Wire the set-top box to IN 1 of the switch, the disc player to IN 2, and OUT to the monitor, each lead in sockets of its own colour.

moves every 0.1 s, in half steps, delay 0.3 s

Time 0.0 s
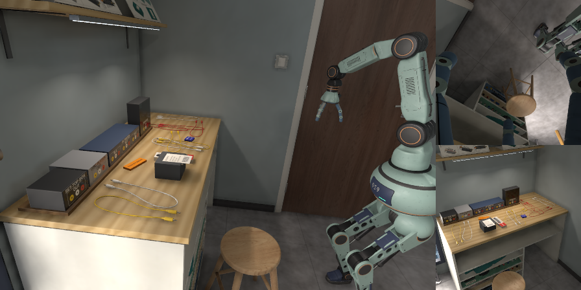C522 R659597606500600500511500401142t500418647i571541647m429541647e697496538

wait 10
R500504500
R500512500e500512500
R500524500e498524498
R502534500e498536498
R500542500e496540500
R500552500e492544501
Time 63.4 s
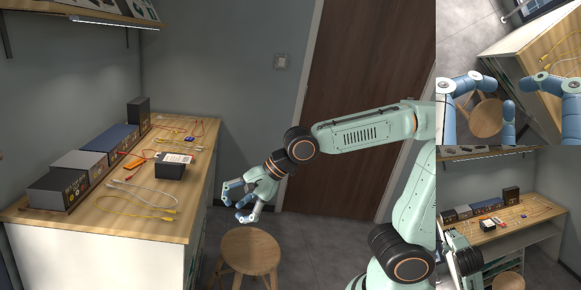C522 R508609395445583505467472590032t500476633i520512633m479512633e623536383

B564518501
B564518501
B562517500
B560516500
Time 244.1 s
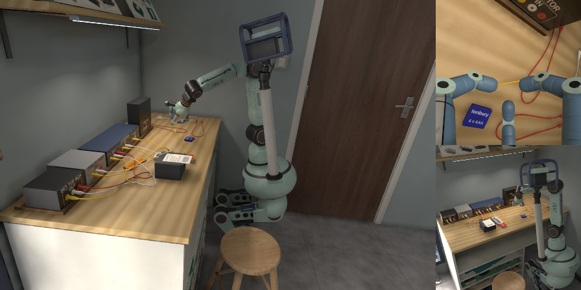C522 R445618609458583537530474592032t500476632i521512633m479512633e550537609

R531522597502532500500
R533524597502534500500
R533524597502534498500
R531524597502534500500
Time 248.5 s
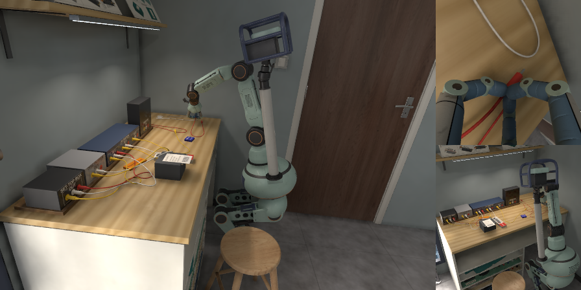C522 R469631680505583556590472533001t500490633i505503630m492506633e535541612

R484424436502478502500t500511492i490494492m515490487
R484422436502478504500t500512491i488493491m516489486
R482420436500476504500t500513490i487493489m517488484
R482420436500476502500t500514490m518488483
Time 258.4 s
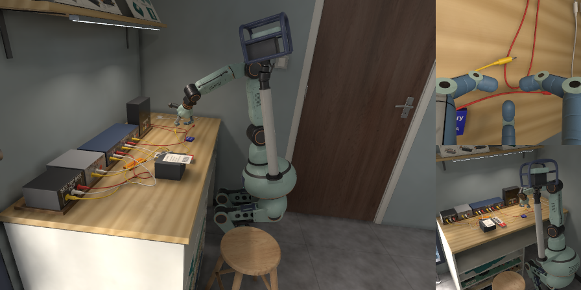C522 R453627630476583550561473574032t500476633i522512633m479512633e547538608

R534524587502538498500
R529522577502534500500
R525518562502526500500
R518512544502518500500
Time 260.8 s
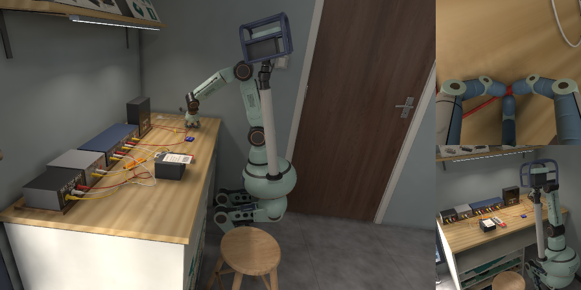C522 R466643661498583556585472544008t500488632i510505632m489507633e536541610

R497468490i497498498m506496496
R495472488t500505497i497498498m506495495
R497484492t500506497i496498498m507495495
Ri495498497m508494494
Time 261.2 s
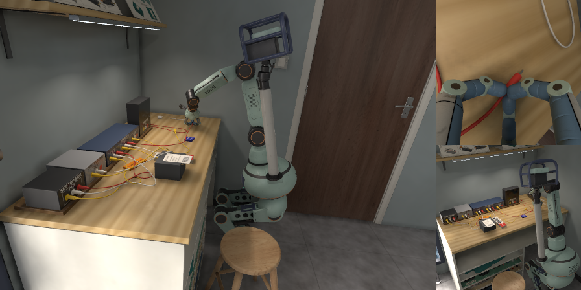C522 R465636660498583556585472544002t500489632i506503629m492506632e539540609

Rt500507496i495497497m509494493
Rt500507495i494497496m510493492
R498498498t500508495i493496496m511492492
R493484487500496500500i493496495m512492491
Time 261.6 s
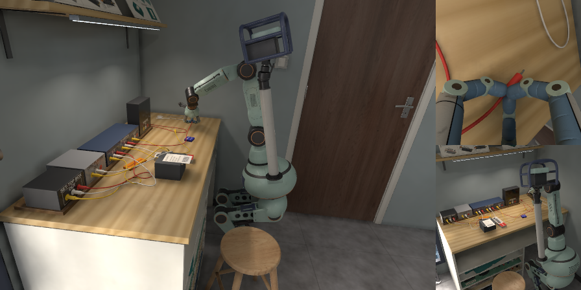C522 R465634659498583556585472544001t500490632i505503629m492506633e540540609

R484468474500492502500t500509494i492495494m512492490
R476448458502488504500t500510493i491495493m513491489
R469436447502486504500
R465428441502482504500
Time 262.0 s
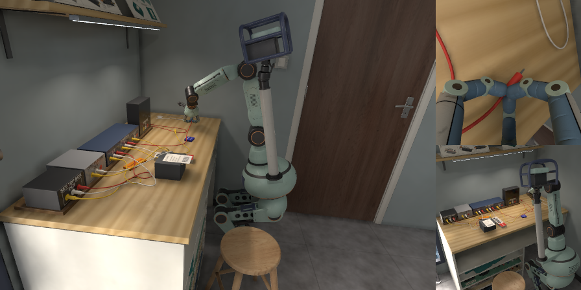C522 R463631656496583556584472547001t500490633i505503630m492506633e542539608

R463426438500482504500t500511492i490494492m515490487
R461424438500482504500t500512492i488493491m516489486
R461424438502482504500t500513491i488493490m516489485
R463424438502482504500t500513490i487493489m517489484
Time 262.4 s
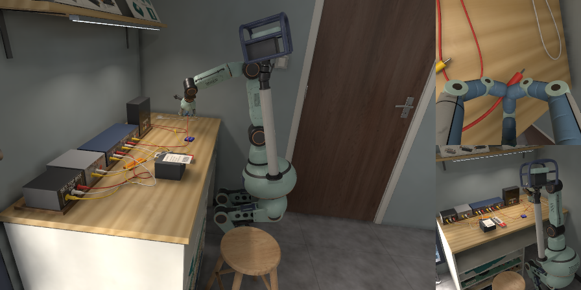C522 R455615643486582556578474557001t500490633i505503630m492506633e547538608

R463426438500482504500t500514489i486492488m518488483
R462428434500480504500
R462434430499480506500
R463442422499480506500
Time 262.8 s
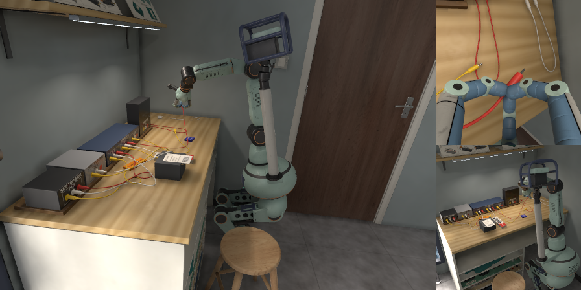C522 R446596628475581553569476568001t500490633i505503630m492506634e547538608

R463452416499480506500
R462464408500482504500
R462474404500482504500
R465482402499480506500
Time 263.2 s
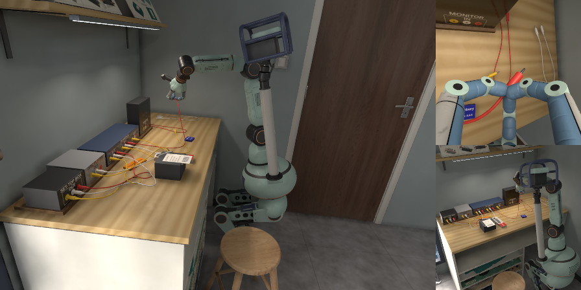C522 R438585612465580549560479577000t500490633i504503630m492506634e543539608

R469486403497480506500
R467488401497482506500
R467490403498482504500
R469496401498480504500
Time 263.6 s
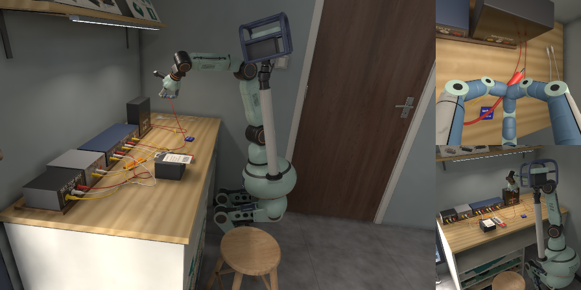C522 R430580591456579543550481585000t500490633i504503630m492506634e535541603

R471502399497480506500
R473510399497480506500
R477518400497480506500
R481528400497480506500
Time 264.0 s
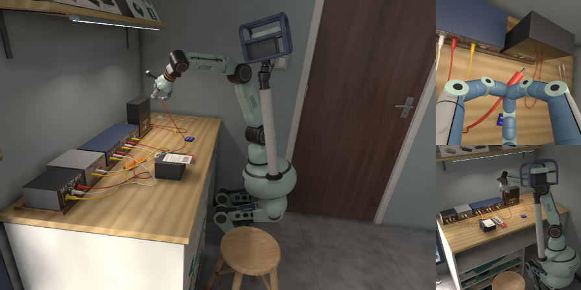C522 R423579569448578536538484591000t500490633i504503630m492506634e527546594

R483534404498482504500
R484538406498482504500
R484542404496480504500t500513491i488493490m516489485
R486542406496482504500t500514490i487493489m517488484
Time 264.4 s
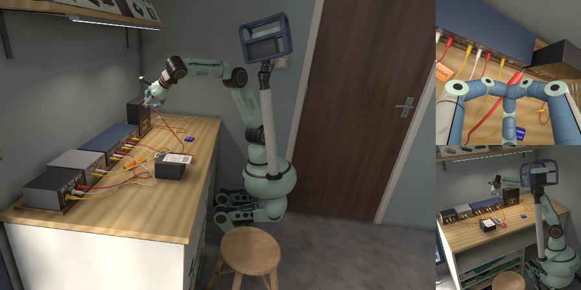C522 R418586544441576526524486596000t500490633i504503630m492506634e521550585

R484544406496482504500t500514489i486492488m518488482
R484546406495480506500t500513491i488493490m517489485
R482552410495480506500t500514490i487492489m518488484
R479558418496482504500t500514489i486492488m518487482
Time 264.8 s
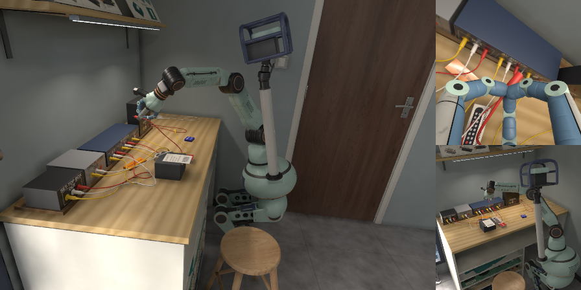C522 R415594525436575517512488599000t500491633i504503630m492506634e517556575

R475566421496482504500m519487482
R472570427496480504500t500515489
R472574431496480504500
R472576433496482504500
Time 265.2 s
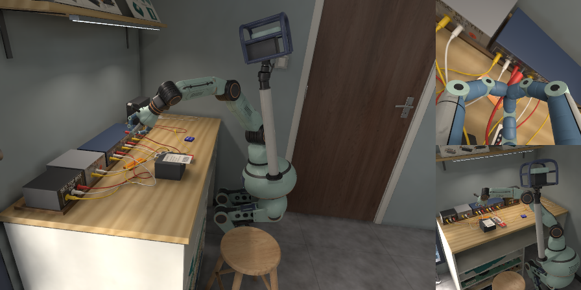C522 R410607506433574506499491600000t500491633i504503630m492506634e512565566

R471572437496482504500
R472564449496484502500
R477554464498486502500
R484542480498490502500
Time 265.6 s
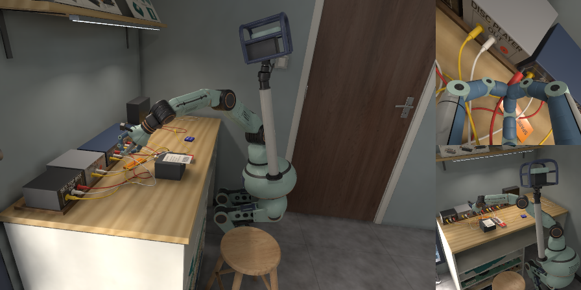C522 R404623491431572494485494599000t500491634i504503631m492507634e507575558

R488530495498494502500t500513490i487492489m517488484
R492516501t500511492i490493492m515489487
hold
hold
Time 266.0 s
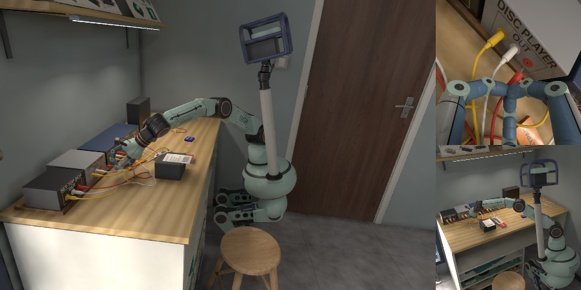C522 R400633486431571488478495597000t500491634i505503631m492507634e503582556

hold
R492498501498506498500
R486496501498510496500
R484498501500508498500
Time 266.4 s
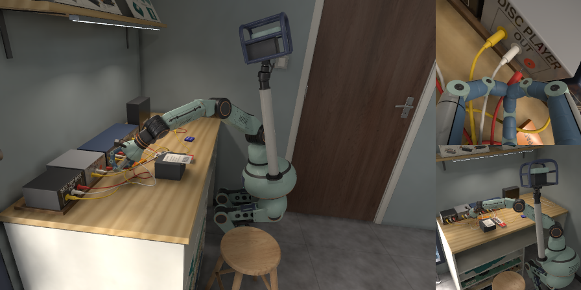C522 R399633486431571488478495597000t500491634i505503631m492507635e503582556

R486500501
R488500501
R490500501
hold
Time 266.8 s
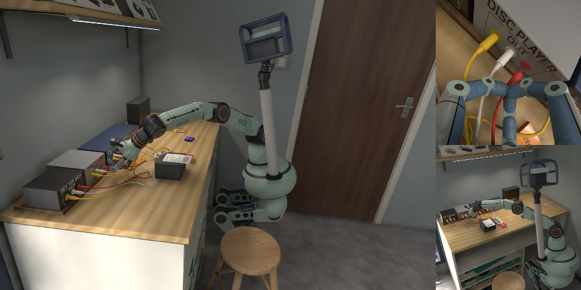C522 R396633486431572491482496598000t500491634i505503631m492507635e501588553

R496500500
hold
Rt500513490i488493490m516489485
Rt500515488i486491487m519487482
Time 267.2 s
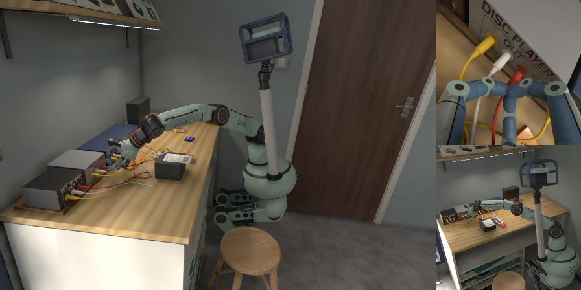C522 R395633486431572491482496598000t500491634i505503631m492506635e501590552

R498502502499498506500i485491486m519487481
R494506501501498510500
R484504503501498508500
R476502502
R480500504
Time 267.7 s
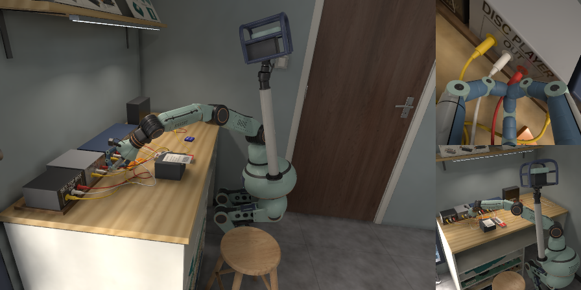C522 R395633486430570490482495598000t500491634i505503631m492506634e501588553

hold
R498502502
R504502500
R504500500
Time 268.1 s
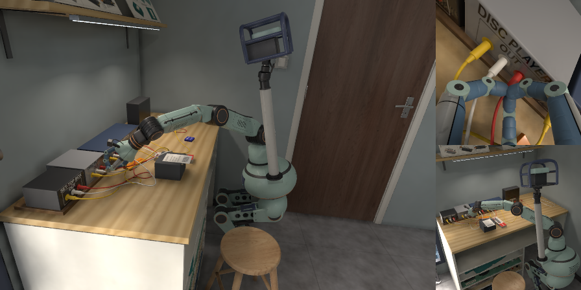C522 R393633486428569490481494598000t500491634i504503630m492506635e500590553

Rt500514489i487492489m518488483
R502500500t500512490i488493490m516489485
Rt500511492i490494492m515489487
Rm515490487
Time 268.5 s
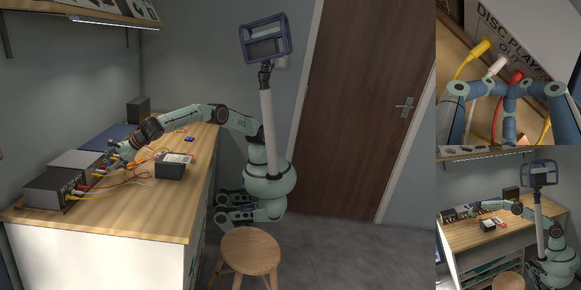C522 R393633487428569490481494598000t500491634i504503631m492506635e500589553

Rt500505494i496497495m508493491
R500500500t500494498i507504500m496500496
Rt500486499i515509502m488505498
Rt500485500i515509502m486506499
Rt500487501i511506502
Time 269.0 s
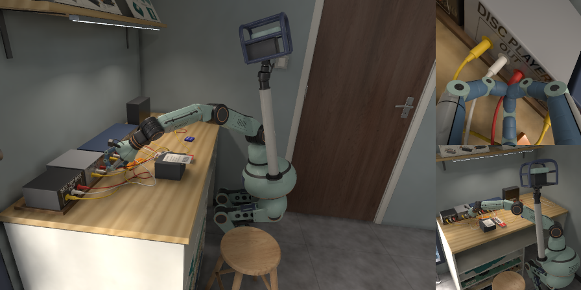C522 R393634487428569490481494598001t500490633i505503631m492506634e500589553

Rt500494500m495503501
hold
hold
hold
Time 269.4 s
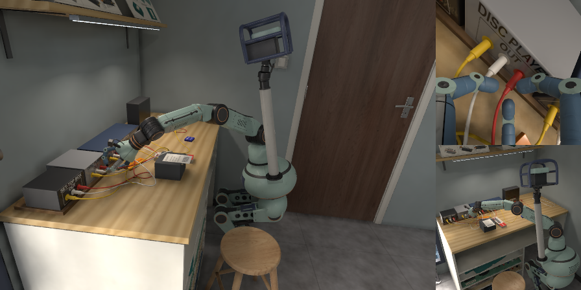C522 R393633487428569490481494598031t500475632i519511632m480512632e500589553

Rt500500501
hold
R500498500t500501501
R502490502
R503482508
R510476521502500498500t500501500
R519474536
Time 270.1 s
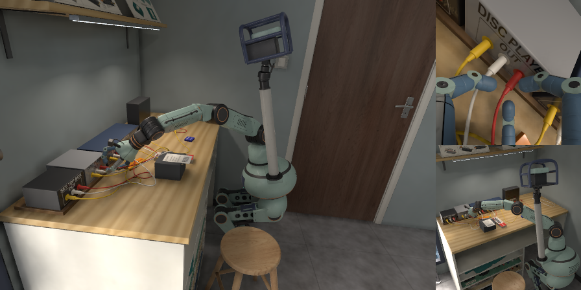C522 R393633487428569490481494598032t500475633i520512633m479512633e501588553

R531476559507502495500
R539482580509502491500
R544484590511500491500
R548482595511502491500
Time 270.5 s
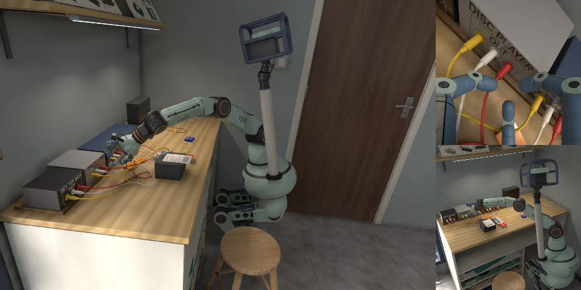C522 R397628495429570492482492598032t500476633i520512633m479512633e504577560

R548484593511502489500
R546484594513502489500
R546484594513504489500
R546486594511506489500
